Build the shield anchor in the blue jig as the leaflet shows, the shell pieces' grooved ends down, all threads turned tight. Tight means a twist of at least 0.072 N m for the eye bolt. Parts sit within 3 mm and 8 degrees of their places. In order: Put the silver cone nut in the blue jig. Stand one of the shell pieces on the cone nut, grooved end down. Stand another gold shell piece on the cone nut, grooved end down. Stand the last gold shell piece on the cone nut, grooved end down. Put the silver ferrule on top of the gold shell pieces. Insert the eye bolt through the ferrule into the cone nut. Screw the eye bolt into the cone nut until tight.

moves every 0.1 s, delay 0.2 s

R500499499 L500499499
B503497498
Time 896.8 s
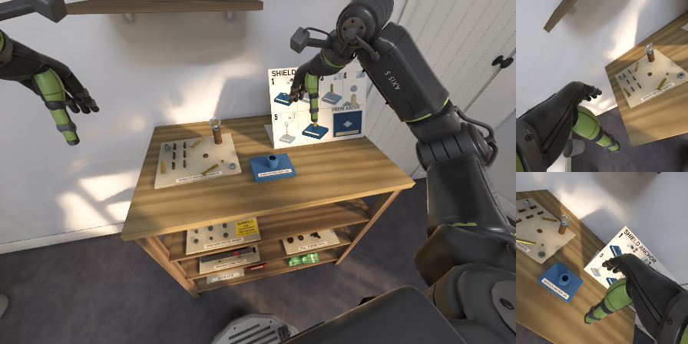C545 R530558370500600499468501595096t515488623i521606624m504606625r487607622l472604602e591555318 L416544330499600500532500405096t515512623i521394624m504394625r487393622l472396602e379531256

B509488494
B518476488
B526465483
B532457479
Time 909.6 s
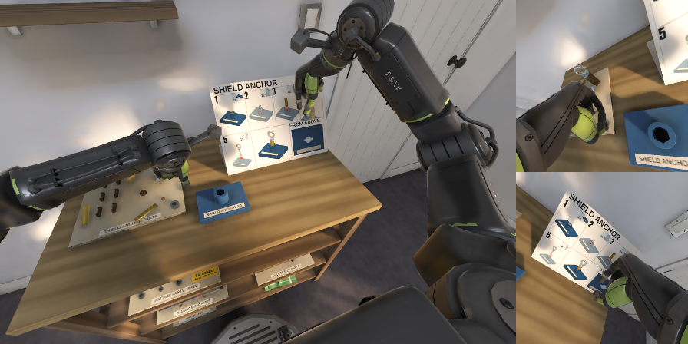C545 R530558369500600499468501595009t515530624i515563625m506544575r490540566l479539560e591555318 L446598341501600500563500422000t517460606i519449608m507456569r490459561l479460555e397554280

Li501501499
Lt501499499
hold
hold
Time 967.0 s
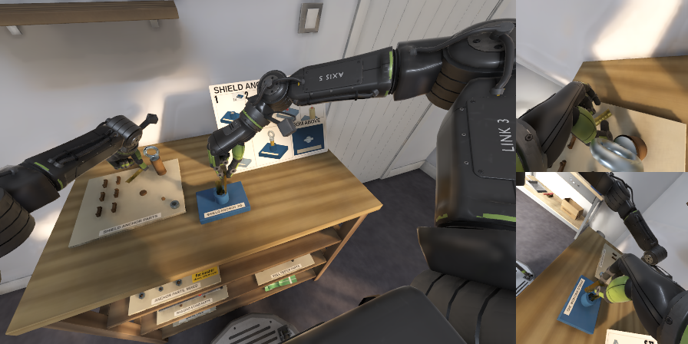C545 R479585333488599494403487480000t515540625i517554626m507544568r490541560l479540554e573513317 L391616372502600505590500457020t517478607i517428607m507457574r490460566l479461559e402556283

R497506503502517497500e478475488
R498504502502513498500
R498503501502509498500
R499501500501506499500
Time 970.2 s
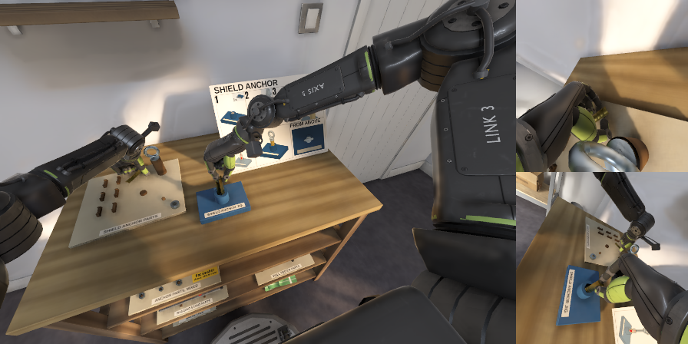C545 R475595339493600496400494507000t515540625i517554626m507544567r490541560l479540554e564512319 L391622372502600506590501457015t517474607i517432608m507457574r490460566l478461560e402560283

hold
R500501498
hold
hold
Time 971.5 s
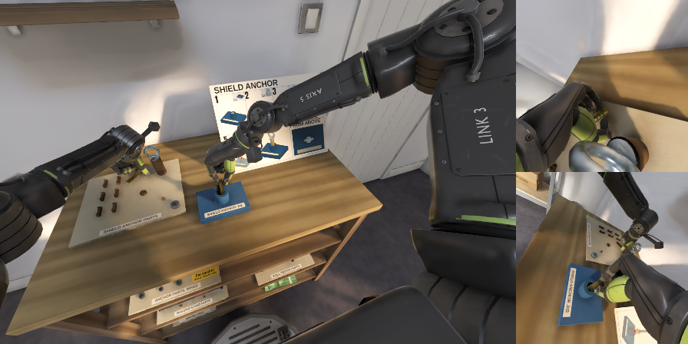C545 R475597339493600496400494506000t515540625i516555626m507544568r490541561l479540555e564513319 L390622372502600506590501457011t517472607i518434608m507457574r490460566l478461560e403560283

R501497499t500490500i499509500m500500502r500500501l500500501 Li500505500
R500497499t500492500i499508500r500500502l500499502 Lt500502500i500505500
Ri499505500m500501504l500499504 Li501505500
R500498499m500500502r500500502 Li501505500
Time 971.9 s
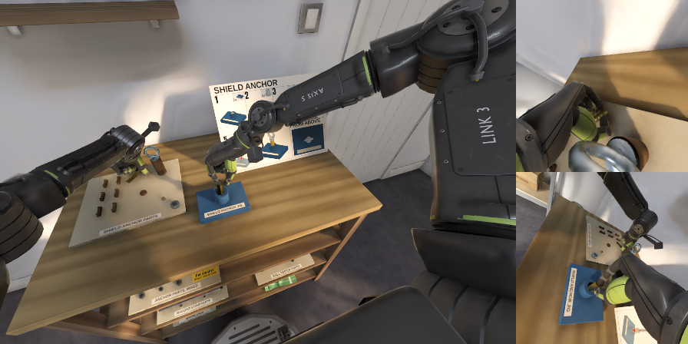C545 R475597339493600496400494506004t515534625i516561626m507544568r490541561l478540555e564513319 L390622372502600506590501457006t518470607i518440608m507457574r490460566l478461560e402560283

Ri499502500m500500502r500500502 Lt500502500i501505500
Rm499500502r500500502l501500502 Lt500499499i500501499
Ri499502500r500500502 Lt500496498i500502498m500500499r500500499l501500499
Rm500500502r500500502 Lt500494498i500502498m500500497r500500497l501500497
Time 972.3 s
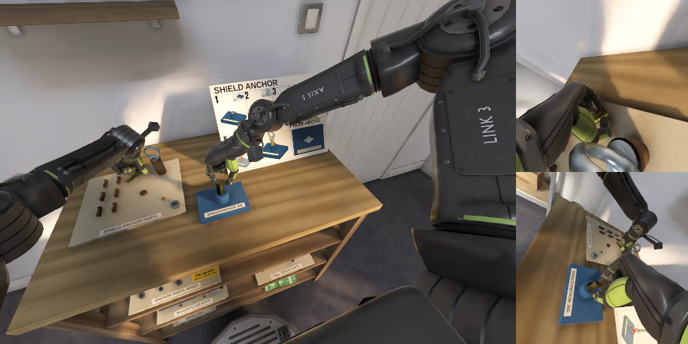C545 R475596339493600496400494506008t515530625i516562625m507544571r490540563l478539558e564512319 L390622372502600506590501457007t517472607i519444608m507457574r490460566l478461560e403560283

Rr500500502 Li501504498
Lt500496498i501506498m500500497r500500497
Ri499502501m500500501 Lt500496498i501507497m500500497r500500497l501500497
Lt500496497i501507496m500500497r500500497
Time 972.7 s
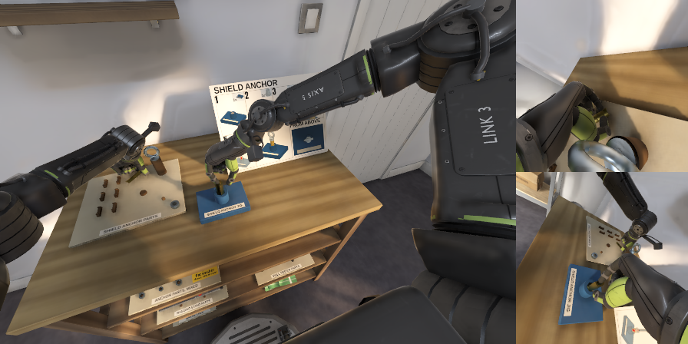C545 R475596339493600496400494506009t515530625i515563625m506544573r490540565l479539560e564512319 L390622372502600506590501457004t518469607i518442608m507457572r490460564l479461558e402560283

hold
Lm500500497r500500497l500500498
hold
L499499499
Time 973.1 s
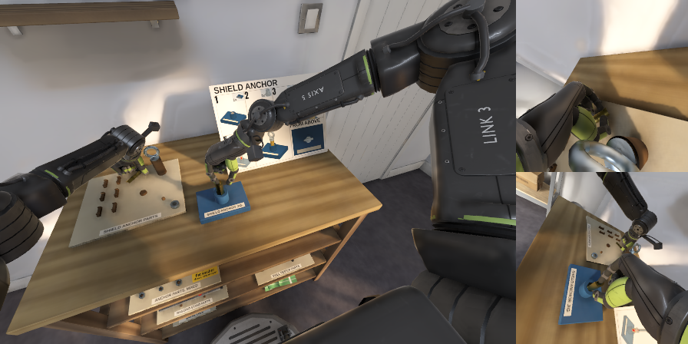C545 R475596339493600496400494506009t515530625i515563626m507544574r490540566l479539560e564513319 L390622372502600506590501457004t518468607i518442608m507457568r490460561l479461555e402560283

L499494499m500500497r500499498l500499498
L500487498500501500500
Ri499503500 L502483495502507500500
L504482492503515500500t499497497m500499498r499499499l500499499
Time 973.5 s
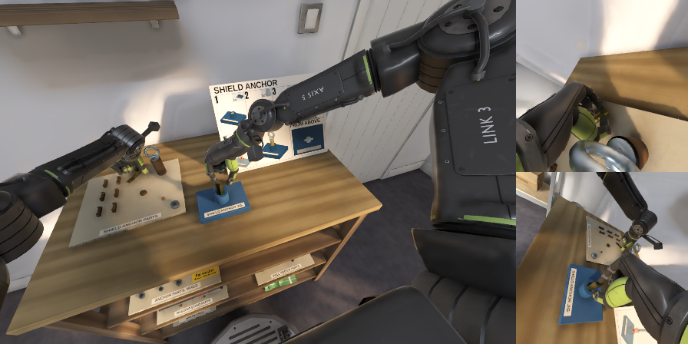C545 R475596339493600496400494506008t515530625i515563626m507544574r490540566l479539560e564512319 L390622372502600506590501457004t518468607i518442608m507457566r491460559l479461553e402560283

L507481487505524501500e465487470
L510479483508531501500
Ri499504501 L511480479508534502500i502508496m500499500r500498499l500499499
L512481479508535503500
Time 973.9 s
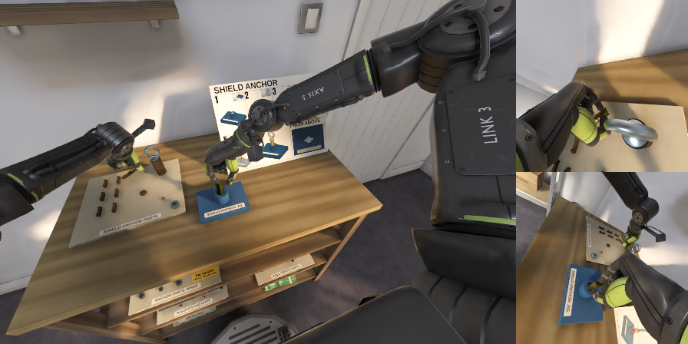C545 R475596339493600496400494506009t515530625i515563625m507544574r490540566l479539560e564513319 L392615369503600510579504439004t518468607i518442608m507456563r490459557l478459551e392555275

L513482479509535503500
L514483479509535504500e478494464
L513484479509534505500
R500498500 L513484479509534506500
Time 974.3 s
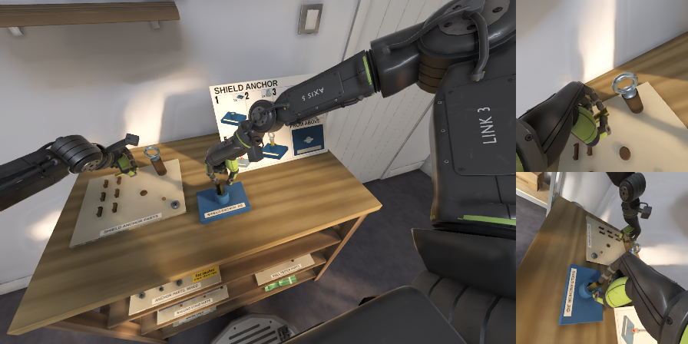C545 R475597339493600496400494506009t515530625i515563625m507544574r490540566l479539560e564513319 L398607361506598520538516409005t518468607i519442609m507455563r490457556l478458551e377554258

R500492500e499499500 L513485481509531506500e491491477
R500486499500499500500e500498499 L511487483508528506500e494491483
R501480495499496503500 L511488483508526506500
R501474487497490509500i500498500 L512487483508526506500
